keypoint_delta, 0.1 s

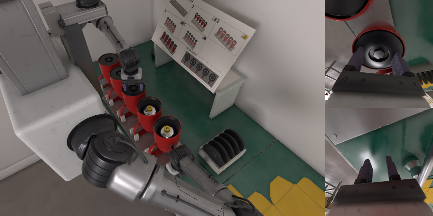R 71 891 341, 0 100 0, 88 0 47, 36. L -145 720 723, 0 100 -1, 100 0 3, 70. Base. Camera 1691, 0 78 63, 100 0 0

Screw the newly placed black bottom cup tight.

R501499500 L501504500493501457503499545 B500500500
